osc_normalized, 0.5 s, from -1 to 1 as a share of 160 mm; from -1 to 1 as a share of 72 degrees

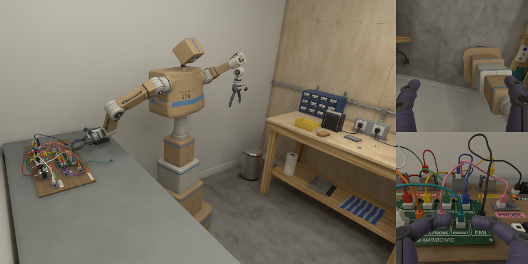R -299 -709 58, -30 -91 -28, -95 32 0, 26, tips 0 -22 130, 0 21 130. L 313 262 295, 0 0 -100, 0 -100 0, 126, tips 0 75 146, 0 -74 147. Base. Camera 1184 -1415 814, -54 75 -38, 80 60 6

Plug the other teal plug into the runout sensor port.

[0.099, 0.181, 0.151, 0.181, 0.206, -0.001, 0.59, 0.000, 0.000, 0.000, 0.000, 0.000, 0.000, 0.000, 0.000, 0.000, 0.000, 0.000, 0.000, -1.00, 0.000, 0.000, 0.000, 0.000, 0.000, 0.000, 0.000, 0.000, 0.000]
